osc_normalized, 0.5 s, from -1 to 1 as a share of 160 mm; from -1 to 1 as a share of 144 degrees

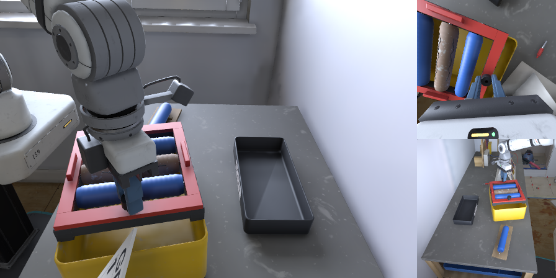R 564 -312 167, 0 0 -100, 71 -70 0, 24. Camera 713 -589 482, -11 81 -58, 99 16 3

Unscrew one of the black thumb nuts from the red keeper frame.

[0.005, -0.001, 0.001, 0.003, -0.003, 0.446, 1.00]
